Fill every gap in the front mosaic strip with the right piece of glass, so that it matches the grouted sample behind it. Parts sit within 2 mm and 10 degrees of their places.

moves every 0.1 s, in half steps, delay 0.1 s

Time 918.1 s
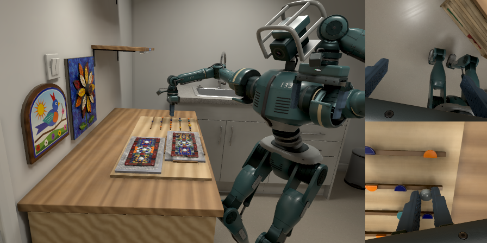C517 R491607614500600501473499596018e562536633 L595543411501600500446500584110e658522390

R518478416e494504498
R520488404e484510497
R521494402e475512494
R521498402
R521502402
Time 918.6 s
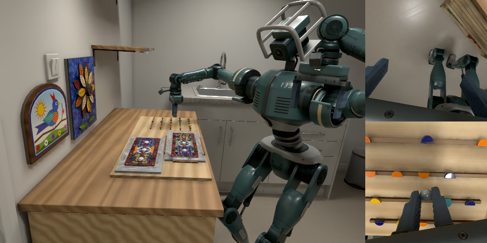C517 R497603589500600501473499596018e558538632 L595543411501600500446501584110e658522390

R520502404
R520500404500500500500
R520500404
R521500402
R520500404
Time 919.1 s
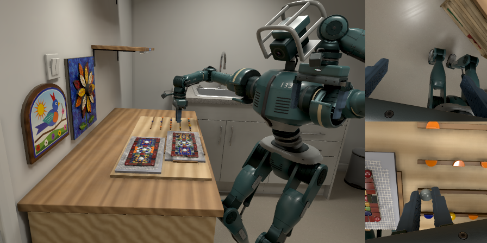C517 R502603566500600501473499596018e547541627 L595543411501600500446501584110e658522390

R520500404
R520502404500500500500
R520504405
R515504419
R512504437e456516454
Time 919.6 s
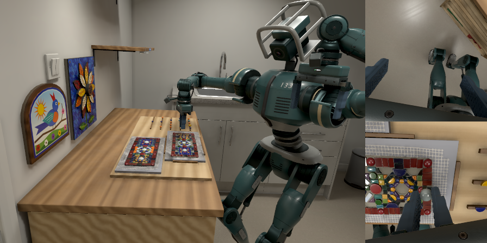C517 R508603540500600501473499596018e529550614 L595543411501600500446501584110e658522390

R508504461
R505502478
hold
hold
hold
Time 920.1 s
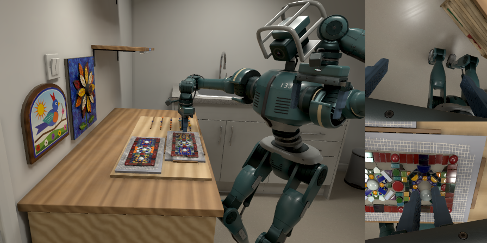C517 R509604533500600500473500596018e522553607 L595543411501600500446500584110e658522390

R501512498
R501522496
R501526496
R501522498498500499500
R501518498
